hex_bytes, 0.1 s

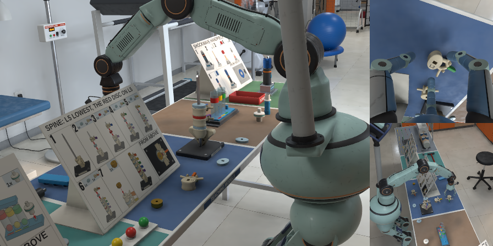R -269 533 1463, 1 100 0, 69 0 72, 69, tips 0 -42 147, 37 21 147, -37 21 146. Base. Camera 590, -2 32 95, 100 5 0

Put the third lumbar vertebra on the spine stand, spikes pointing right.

7F77EF8217FE7F981D842800800800800800800800800800800800800
